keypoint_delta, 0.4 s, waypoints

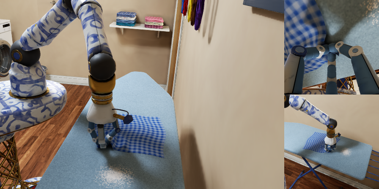R -92 465 677, 1 100 0, -85 1 -53, 0, tips 0 -11 140, 6 -4 141, -4 3 142. Camera 1358, 3 39 92, 100 -7 0

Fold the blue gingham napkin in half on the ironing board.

R500499501515500510484500491t500513492i473493479m525485478
